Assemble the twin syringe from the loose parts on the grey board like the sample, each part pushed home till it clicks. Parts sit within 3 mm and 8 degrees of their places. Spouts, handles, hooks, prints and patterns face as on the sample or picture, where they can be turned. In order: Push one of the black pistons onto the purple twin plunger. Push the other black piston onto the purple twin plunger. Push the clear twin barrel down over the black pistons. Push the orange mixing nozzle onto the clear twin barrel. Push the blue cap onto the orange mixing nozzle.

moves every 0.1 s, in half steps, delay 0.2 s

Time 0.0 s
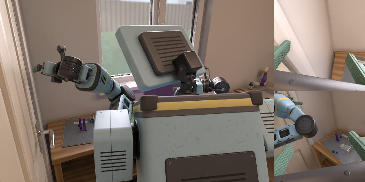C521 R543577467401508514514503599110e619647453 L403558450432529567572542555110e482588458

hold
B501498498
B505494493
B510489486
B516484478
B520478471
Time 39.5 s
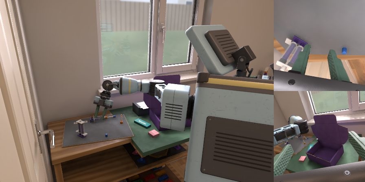C521 R640578500417508556556503583110e702647454 L441648513475590464596517476036e531600527

L532500524531480497500
L532500524530480496500
L534500526530482496500
L535498524531482497500
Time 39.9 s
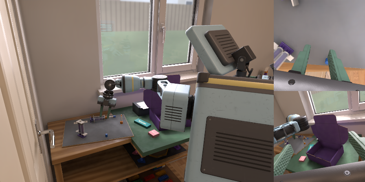C521 R640577500417508556556503583110e702647454 L449648519481597483598518494036e536593528

L535498524531482497500e521462499
L534498526531482497500
L537496529531482497500
L539496529530482496500
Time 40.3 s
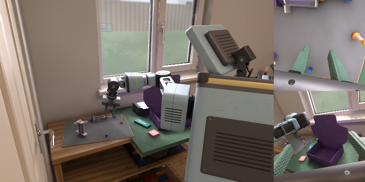C521 R640577500417508556556503583110e702647454 L456648524485599504598515512036e540586528

L541498530530482496500
L545498531530482496500
L548500531528484497500
L539508526521488499500
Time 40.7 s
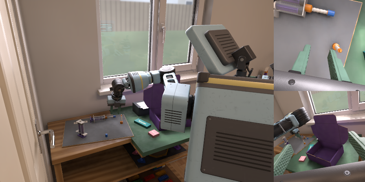C521 R640577500417508556556503583110e702647454 L465647530485596525596507528036e547580527

L527518519511492497500
L513514510
hold
hold
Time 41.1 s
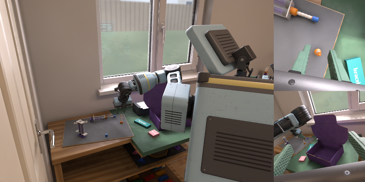C521 R640577500417508556556503583110e702647454 L473649536484591539593500538036e555578526

hold
L500516497
L500534494501500501500
L500548494
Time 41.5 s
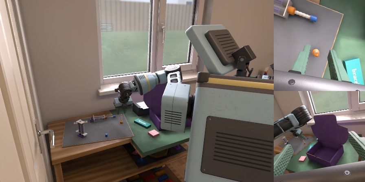C521 R640577500417508556556503583110e702647454 L474650536484591539592500538036e555578526

L499552496
L500550497
L500544500
L500534500
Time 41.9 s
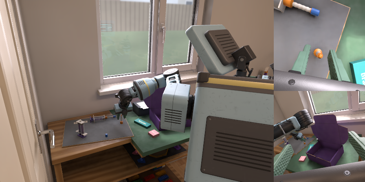C521 R640577500417508556556503583110e702647454 L474660535484590539592500538036e554584527

L499524499
L500514500
hold
hold
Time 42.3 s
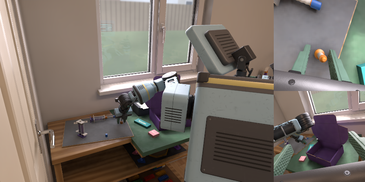C521 R640577500417508556556503583110e702647454 L474667535484591539592500538036e552589527

L500500500500500500465
hold
hold
hold
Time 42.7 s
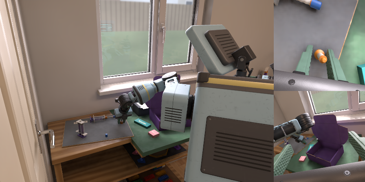C521 R640577500417508556556503583110e702647454 L474667535484590539592500538020e552590528

L499496499
L496478496
L487458490500498500500
L463448471500490500500
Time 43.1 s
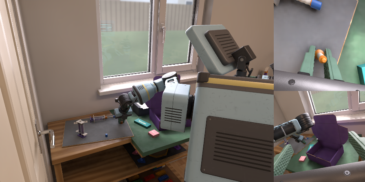C521 R640577500417508556556503583110e702647454 L473667535484591539592500538018e552589528

L441448454500480500500
L427454446500472500500
L421460440500466500500
L424464443500462500500
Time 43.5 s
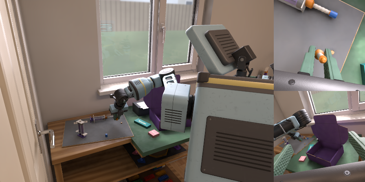C521 R640577500417508556556503583110e702647454 L464656528480590538588500548018e547584528

L427466443499462501500
L432468446499462501500
L431468447500462500500
L428468444500462500500
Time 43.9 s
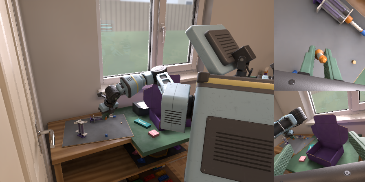C521 R640577500417508556556503583110e702647454 L448648515470591530572500570018e534580527

L425468442500462500500
L424466440500466500500
L428466442499472501500
L444476454499480501500
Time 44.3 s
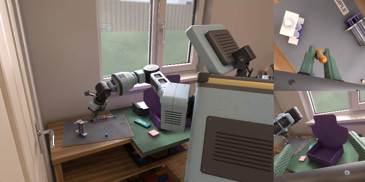C521 R640577500417508556556503583110e702647454 L432641503463591521549499587018e522578524

L459488470500488500500
L479496484
L494498494
L500498500
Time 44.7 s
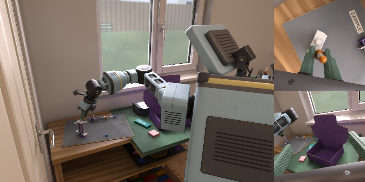C521 R640577500417508556556503583110e702647454 L420636494461591516537500593018e510578520

hold
L499500501
L490502504500500503500
L482504507
L480506508501500501500
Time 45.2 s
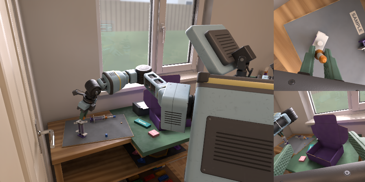C521 R640577500417508556556503583110e702647454 L420636494461591516537500593018e509577520

L482506507
L489506503
L493506501
L497508500
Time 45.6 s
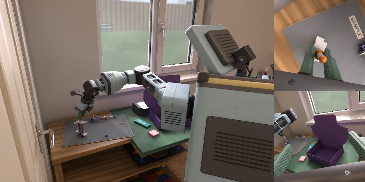C521 R640577500417508556556503583110e702647454 L416637495460590516537500593018e507578519

L500510500
L500510500
L500510500
hold
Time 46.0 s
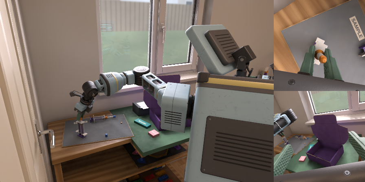C521 R640577500417508556556503583110e702647454 L415639496460590516537500593018e506579519

hold
L500504500500500500500
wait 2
L500510500
L500516500
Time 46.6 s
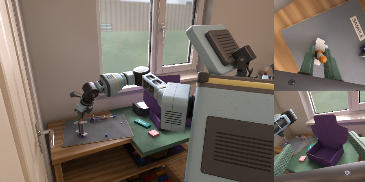C521 R640577500417508556556503583110e702647454 L415640496459590516537500593018e506580519

L501522501499500499500
L501528501499500496500
L500532500
L500538500499500493500
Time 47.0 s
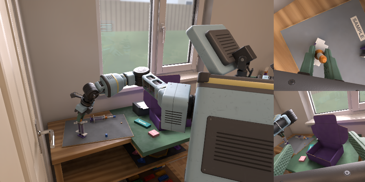C521 R641577500417507556556503583110e702647454 L415641496459590516537500593018e506580519

hold
L500530500
hold
hold
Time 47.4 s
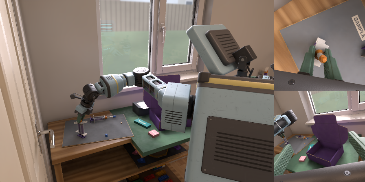C521 R641577500417507556556503583110e702647454 L415642496459590516537500593018e506581519

L500520500499500496500
L500512500500500497500
L500504500
L500496500500500500500
L501490501
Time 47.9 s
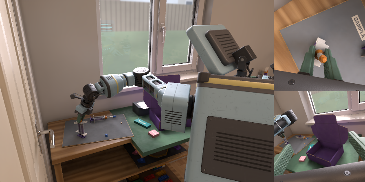C521 R641577500417508556556503583110e702647454 L415642495459590516537500593018e506581519

L501486501
L500490500
hold
hold
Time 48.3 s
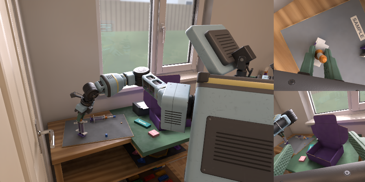C521 R640577500417508556556503583110e702647454 L415640496459590516537500593018e506580519

hold
L500506500
L500514500
L500512500
L500506500500500500511
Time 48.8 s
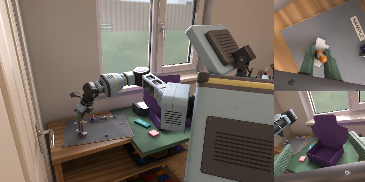C521 R640577500417508556556503583110e702647454 L415641496459590516537500593018e506580519

hold
hold
hold
L501500499
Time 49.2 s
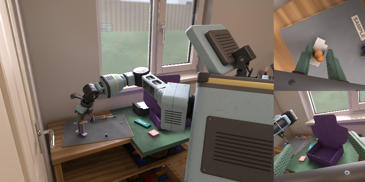C521 R640577500417508556556503583110e702647454 L415642496459590516537500593029e506581519

L511490494e506488503
L526478492e518478504
L550474490500502500500e534480512
L569482491499504499503
L581506496499506499500
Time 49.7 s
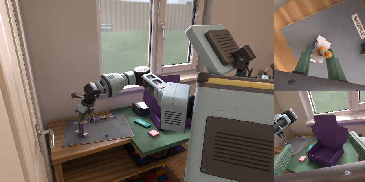C521 R640577500417508556556503583110e702647454 L418640495459590516537500593029e508578519

L583532502500508497500
L583550505500510497500
L581556508499512499500
L572556508497512497500
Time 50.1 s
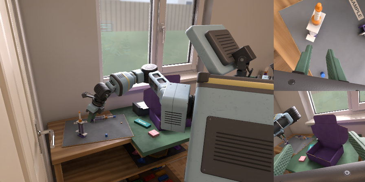C521 R640577500417508556556503583110e702647454 L434641494461590518541500591029e520577524

L562552506499510496500
L544548505
L525538503500502500500
L510522501
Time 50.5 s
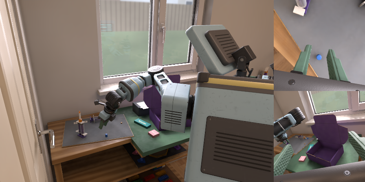C521 R640577500417508556556503583110e702647454 L450653495464591520548500588032e530581526

hold
L500500500
hold
L500502500
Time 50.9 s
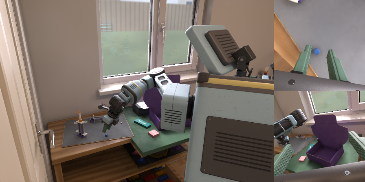C521 R640577500417508556556503583110e702647454 L453658495464591520549500587032e532583527

L497520500
L494538497
L494540497
L499532499
L501518501
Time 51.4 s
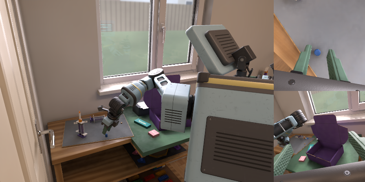C521 R640577500417508556556503583110e702647454 L453662495464591520549500587032e530585527

hold
hold
L499500499500500500468
hold
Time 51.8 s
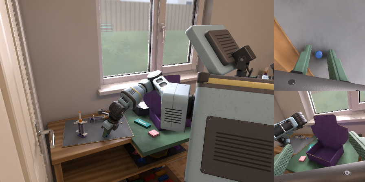C521 R640577500417508556556503583110e702647454 L453667495464591520549500587032e529588527

hold
hold
L500496500
L494478500
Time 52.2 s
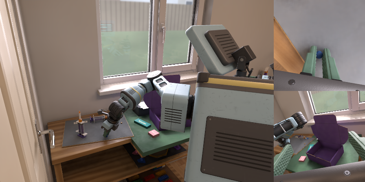C521 R640577500417508556556503583110e702647454 L453667495464591520549500587013e529588527

L486456500
L469436500500496500500
L451422498500494500500
L438416497500492500500e466468488
